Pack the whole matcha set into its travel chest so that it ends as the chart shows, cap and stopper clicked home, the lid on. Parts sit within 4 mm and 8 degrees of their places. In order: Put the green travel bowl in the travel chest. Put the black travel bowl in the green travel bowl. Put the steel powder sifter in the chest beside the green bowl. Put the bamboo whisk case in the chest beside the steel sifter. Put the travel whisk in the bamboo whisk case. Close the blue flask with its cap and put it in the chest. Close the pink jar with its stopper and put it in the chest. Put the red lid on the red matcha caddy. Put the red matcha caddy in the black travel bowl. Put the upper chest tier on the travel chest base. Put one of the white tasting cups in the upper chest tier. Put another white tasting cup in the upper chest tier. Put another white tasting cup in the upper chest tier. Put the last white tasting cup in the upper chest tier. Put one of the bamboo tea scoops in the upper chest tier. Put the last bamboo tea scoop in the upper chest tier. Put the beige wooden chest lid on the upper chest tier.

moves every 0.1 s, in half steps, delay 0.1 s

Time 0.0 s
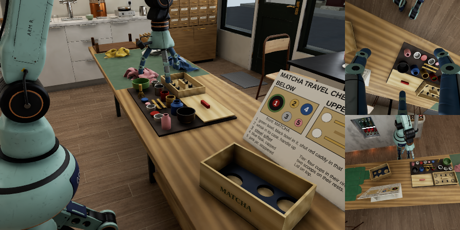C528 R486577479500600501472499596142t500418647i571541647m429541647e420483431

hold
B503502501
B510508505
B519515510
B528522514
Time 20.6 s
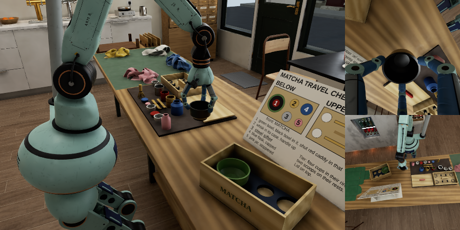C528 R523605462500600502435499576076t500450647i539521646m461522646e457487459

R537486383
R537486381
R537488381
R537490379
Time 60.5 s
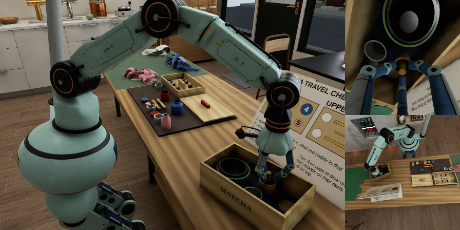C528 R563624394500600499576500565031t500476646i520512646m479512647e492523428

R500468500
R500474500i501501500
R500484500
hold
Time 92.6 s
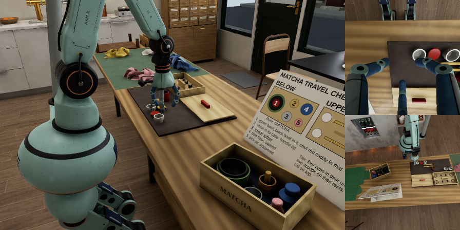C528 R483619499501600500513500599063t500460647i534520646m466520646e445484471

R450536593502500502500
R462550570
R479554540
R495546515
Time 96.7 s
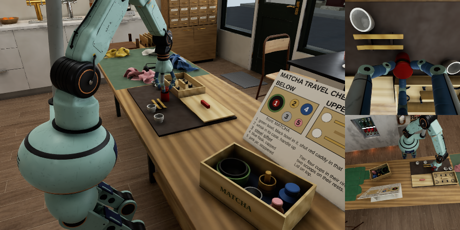C528 R484626561500600500514500599037t500474645i523513645m477514645e456503505

R502508500
R502516500m523487489
R502518500
R500516498
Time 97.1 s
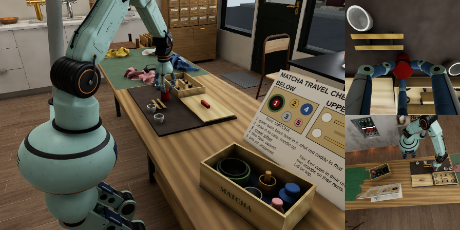C528 R484629561500600500514500599037t500474645i524513645m477514645e457505506

R500510498t500516493i477488489m522488489
Ri478489490
Rt500515494i479489490m520489490
hold
Rt500512496i483492493m516491493
Rt500504499i494497498m506497498
Rt500499500i501500500m499500500
Rt500497500i503501500m498502500
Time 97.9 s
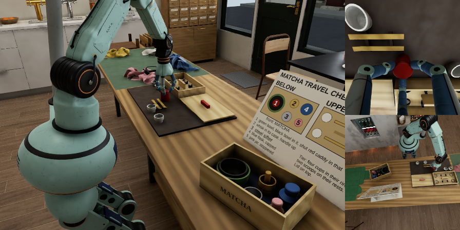C528 R484630561500600500514500599039t500473646i525514646m476514646e457505506

Rt500496500i503502500m497502500
hold
Rt500497500m498501500
Rt500497500i502501500m498501500
Ri502501501m498501501
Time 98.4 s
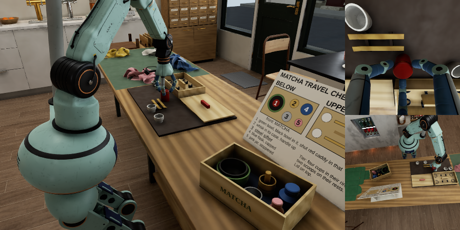C528 R484630561500600500514500599048t500468646i528516646m472516646e457505506

R500506502t500498501
R499512504
R499510504m499500500
hold
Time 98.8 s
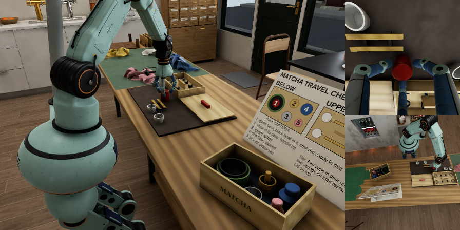C528 R484632562500600500514500599052t500466647i529517647m471517647e457506507

hold
Rt500506500i496498500m504498500
hold
Rt500506500i496498500m504498500
Rt500504500i496497500m504497500
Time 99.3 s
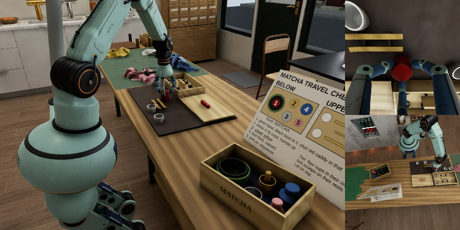C528 R484632562500600500514500599043t500472647i526515647m474515647e457506507

Rt500503499i496498499m503498499
Rt500510496i488493495m512493495
R500498500t500516493i480489491m520489491
R500484500i481489491
R500468500m518490492
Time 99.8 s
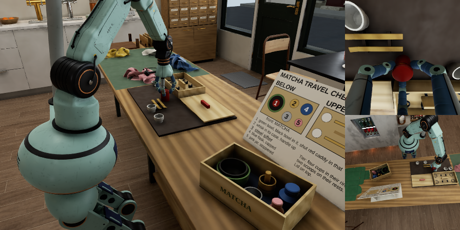C528 R484631562500600500514500599038t500474646i524514646m476514646e457506507

R500454500i482490492
R500448500
R500454500t500513495
R500468500
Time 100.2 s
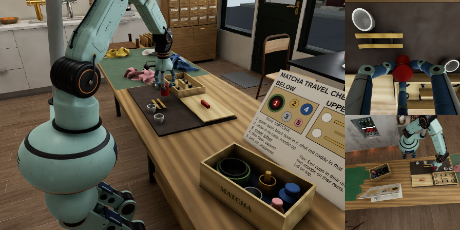C528 R484621562500600501514499599038t500475646i524513646m476514646e454501502

R500484500
hold
hold
hold
R507484484
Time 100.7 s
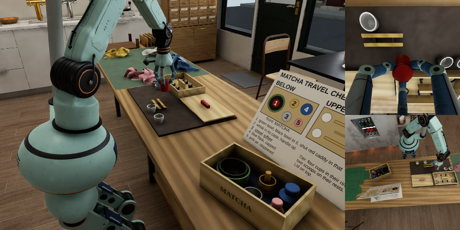C528 R484618562500600500514500599038t500474646i524513646m476514646e454500502

R514468465
R522468433
R532474407
R539480389
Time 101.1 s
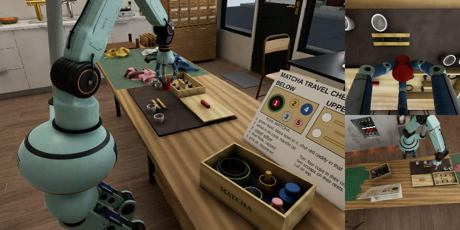C528 R488613551500600501514499599038t500474646i524513646m476514646e453494491

R541486383
R541490381
R543492378
R541492381
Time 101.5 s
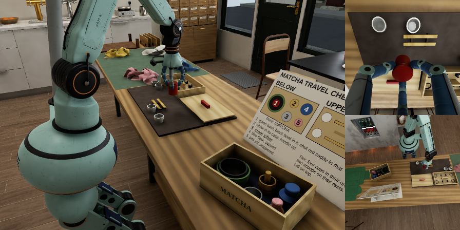C528 R498610525500600501514499599038t500474646i524513646m476514646e451488478

R541492381
R543494378
R543492378
R543492380
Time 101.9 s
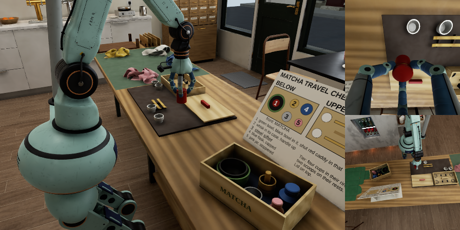C528 R508608495500600502514498599038t500474646i524513646m476514646e450485468

R543492378
R543494380
R545494380
R545492380
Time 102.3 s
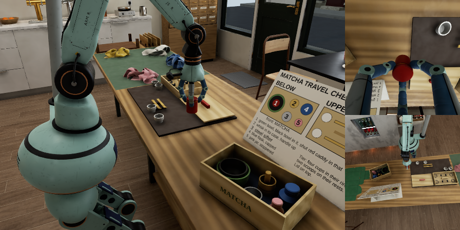C528 R517606472500600502514498599038t500474646i524513646m476514646e453486462

R544492376i482491492m517490492
R543494378
R543494380
R543494380
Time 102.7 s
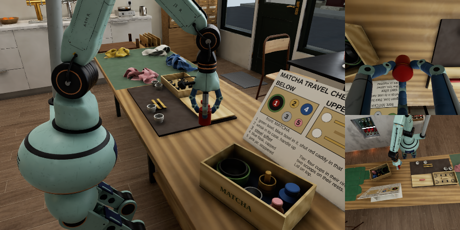C528 R526605446500600501514499599038t500474646i524514646m476514646e460488454

R545494378
R545498378
R543506380
R536526400
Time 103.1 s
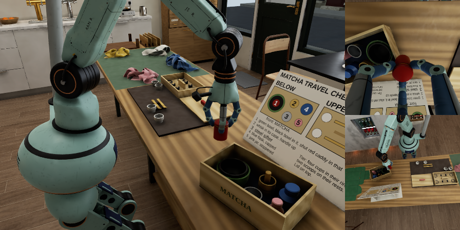C528 R536604419500600501514499599038t500474646i524514646m476514646e469495444

R528544420
R516548456
R506544487
R500528500
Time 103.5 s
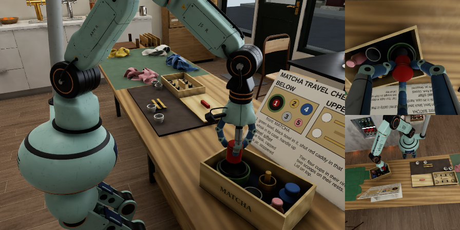C528 R541612405500600501514499599038t500474646i524514646m476514646e477502437

R500510502
hold
R500500500
R500502500
R500514500
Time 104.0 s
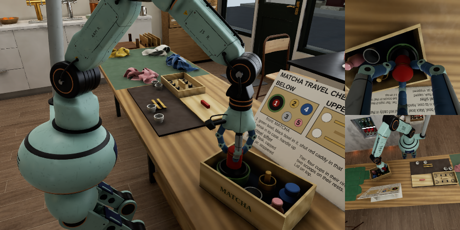C528 R541615405501600500514500599038t500474646i524514646m476514646e477502437

R500530500
R500538500
R500538500
R500536500
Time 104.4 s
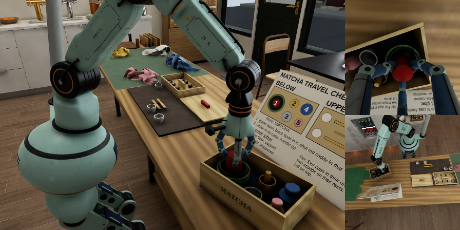C528 R541623405500600500514500599038t500474646i524514646m476514646e480505436

R500530500
R500518500
hold
hold
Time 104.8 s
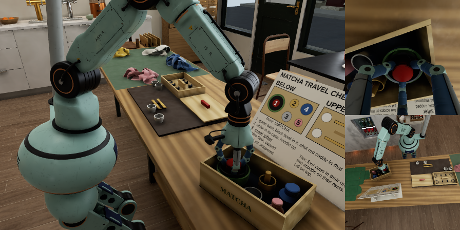C528 R541627405500600500514500599038t500474646i524514646m476514646e482507435

Rt500510496i486493494m514493494
Rt500503499i495498498m505497498
Rt500499500i501500500m499500500
Rt500497500i503501500m497501500
Rt500495500i504502500m496502500
Rt500493500i505503500m494503500
Rt500492501i506504501m494504501
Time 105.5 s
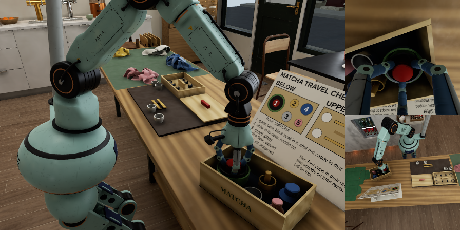C528 R541627405501600500514500599043t500471645i526515646m474515645e482507435

Rt500491501i506504501m493504501
Rt500491501i506505501m493505501
Rt500491502i507505502m492505502
Rt500490502m492505502
R500502500i508506501m491505502
R500496500t500489502i509506501m490506502
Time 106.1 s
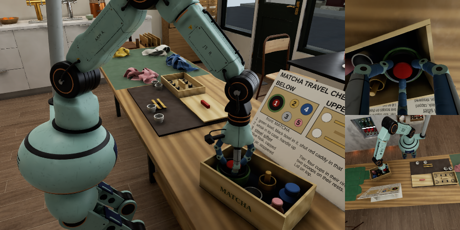C528 R541626405501600500514500599047t500469645i527515646m473516645e482507435

R500484500t500489503i509506502
R500472500i509506502m491506502
R500468500t500502500i499500500m503499500
R500468500t500514497i485491496m517490496
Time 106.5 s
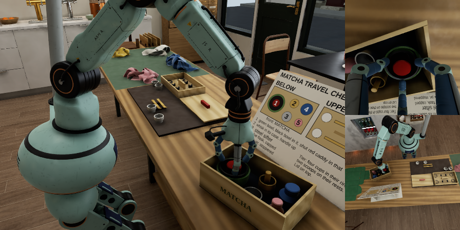C528 R541622405501600500514500599067t500458648i535521647m463521648e480505436

R500480500t500523493i473484490m528484490
Rt500505499i496497499m504497499
Rt500494502i508504503m492505503
hold
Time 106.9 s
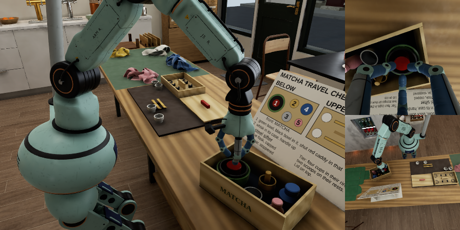C528 R541618405501600500514500599030t500474644i519511643m481511643e479504436

hold
R499480508500502500500t500498500
R496462523500504500500
R490464559500508500500m499500500
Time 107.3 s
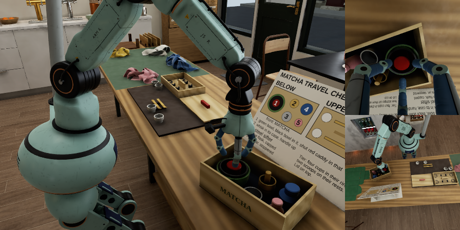C528 R541615406501600500515500599051t500466647i529517647m471517647e476501438

R485478594500514500500
R483488615500518502500
R480496624500518502500
R481502628500518500500
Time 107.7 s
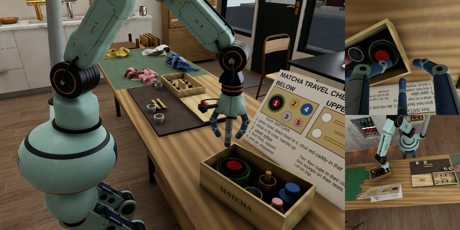C528 R538611428500600500526500597052t500466646i529517647m470517647e470495449

R480506626500520500500
R480506626500520502500
R482506623502518502500
R480506626502520500500
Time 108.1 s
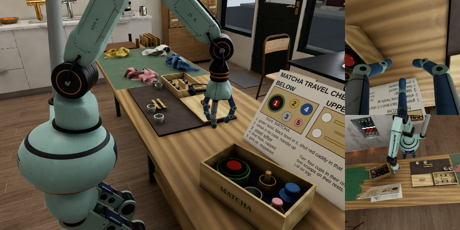C528 R532612459500600499541501591052t500466646i529517647m470517647e467493460

R481506628502520500500
R481506628502518500500
R482506623502518502500
R482506625502520502500
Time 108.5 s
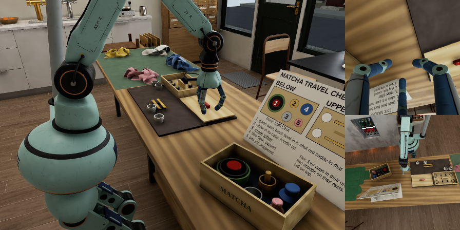C528 R528613487500600499554501584052t500466646i529517647m470517647e465493470

R483506627502520500500
R480508626502520500500
R482506625502518500500
R483506627502518502500
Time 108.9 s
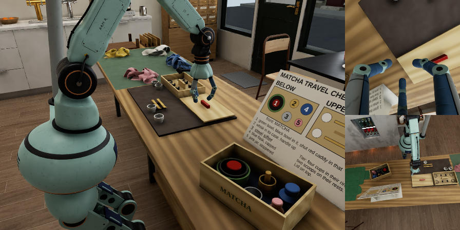C528 R523615515500600499566501575052t500466646i529517647m470517647e466497481

R482506625502520502500
R483508627502520500500
R483508627502518500500
R482506625502518500500
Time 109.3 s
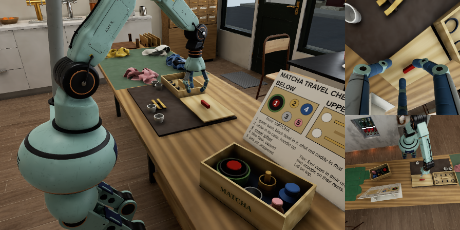C528 R519616539499600499575501566052t500466646i529517647m470517647e467504494

R482506625502520500500
R482506625502520502500
R483508627502520502500
R481510628500518500500
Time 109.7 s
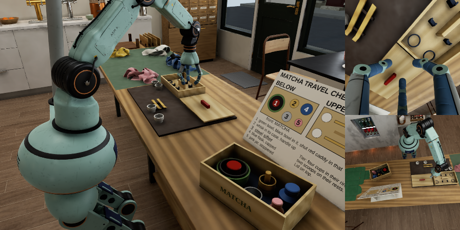C528 R515617567498600499584502554052t500466646i529517647m470517647e468516509

R480512626500518500500
R483518615502518500500
R486524602502516500500
R491530571502510500500
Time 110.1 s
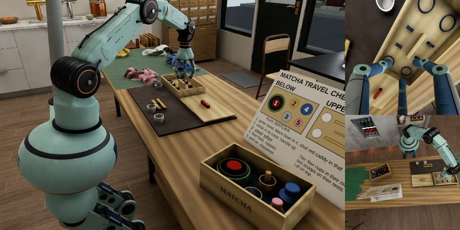C528 R510620593498600499591503541052t500466646i529517647m470517647e467537525

R495532540502506500500
R499520518
hold
hold
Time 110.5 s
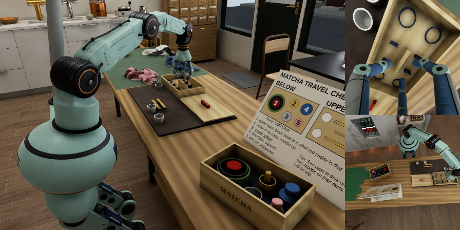C528 R509625601498600499593502537052t500466646i529517647m470517647e466545528

hold
hold
R500520498t500506500i495497500m506497500
R498538498t500512500i489494500m511494500
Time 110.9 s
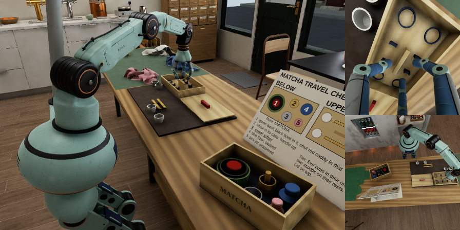C528 R509626601498600500593502538050t500467646i529516647m471517647e467545528

R498546498t500512500i489494500m511494500
R500540500t500512500i489494500m511493500
R502524500t500512500i489494500m511493500
R500508500t500504498i494496497m506496497
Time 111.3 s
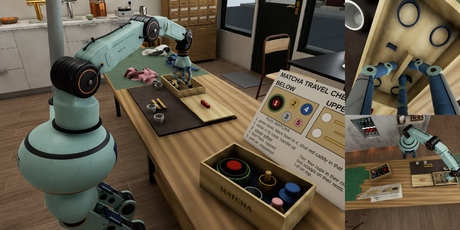C528 R508634601498600499593502538023t500480647i517510647m483510647e467549529

Rt500513493i483490489m518490489
Rt500521487i474484480m526484479
Rt500528482i472482476m528482476
Rt500529480i478483480m522482480
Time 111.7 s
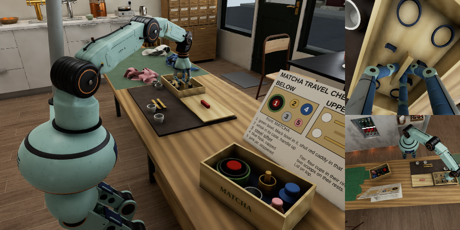C528 R508635601498600499593502538005t500484645i505506642m494506642e467548529

Rt500529481i474482476m526482476
hold
Rm526482475
R500496500
R500484500
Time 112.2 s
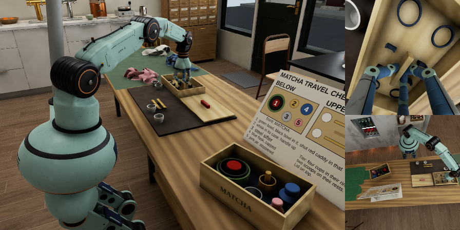C528 R508635601498600500593502538005t500484645i505506642m495506642e467548529

R500468500
R500452500
R500444500
R500452500
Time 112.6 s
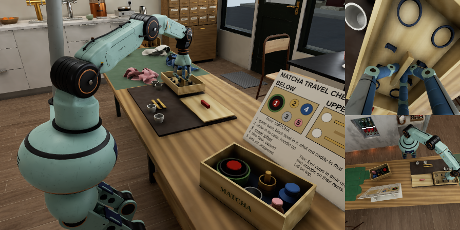C528 R509627601498600500593502538005t500484645i505506642m495506642e466544528

R500464500
R500480500
R500494498500500500500
hold
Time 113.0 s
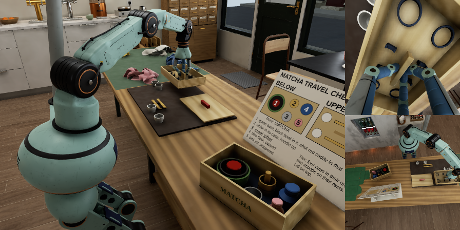C528 R508621601498600500593502538005t500484645i505506642m495506642e466542528

hold
R503484483500498500500
R507468462
R514464430500498500500
